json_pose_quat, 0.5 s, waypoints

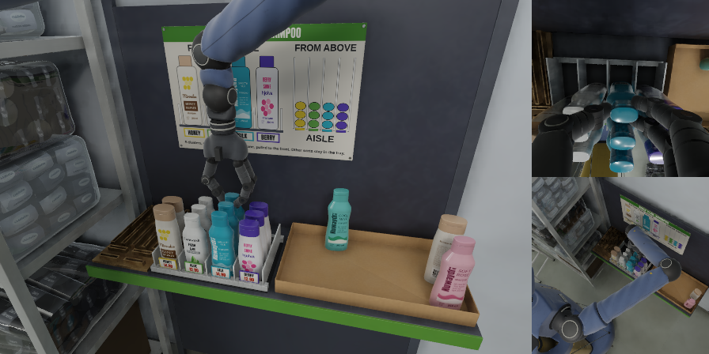R 742 -141 186, -1 -2 -100, -3 -100 2, 25, tips 0 -23 176, 15 25 178, -15 24 178. Base. Camera 59 -416 605, 87 23 -45, 24 -97 -2
{"arm": {"position": [0.742, -0.141, 0.186], "rotation": [0.012, 1.000, -0.013, -0.004], "gripper": 0.025, "thumb": [0.000, -0.023, 0.176], "index": [0.015, 0.025, 0.178], "middle": [-0.015, 0.024, 0.178]}, "base": [0.000, 0.000, 0.000]}

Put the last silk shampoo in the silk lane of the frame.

{"arm": {"position": [0.741, -0.140, 0.187], "gripper": 0.034, "thumb": [0.000, -0.028, 0.176], "index": [0.015, 0.030, 0.178], "middle": [-0.015, 0.029, 0.178]}}
